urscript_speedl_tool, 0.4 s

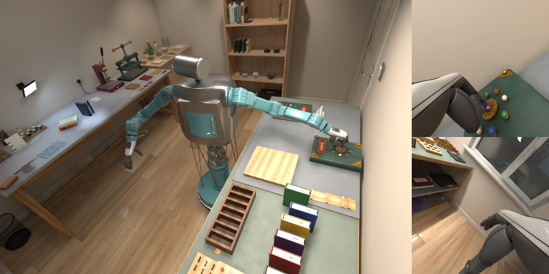R -580 887 923, 0 100 0, -37 0 -93, 96, tips 15 -12 123, 21 106 124, 4 106 125. L 636 933 902, 26 96 -10, -91 28 30, 0, tips 21 -44 80, 17 -51 125, 6 -43 75. Base. Camera 1014, -10 63 77, 99 15 0

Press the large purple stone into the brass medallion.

speedl(in_tool([0.000, 0.000, 0.000, 0.00, 0.00, 0.00]), a=5) # right
rq_move(0) # right
set_thumb([0.000, 0.000, 0.000]) # right
set_index([0.000, 0.000, 0.000]) # right
set_middle([0.000, 0.000, 0.000]) # right
speedl(in_tool([0.000, -0.032, -0.089, 0.00, 0.00, 0.00]), a=5) # left
rq_move(255) # left
set_thumb([0.000, 0.000, 0.000]) # left
set_index([0.000, 0.000, 0.000]) # left
set_middle([0.000, 0.000, 0.000]) # left
set_base([0.000, 0.000, 0.000])
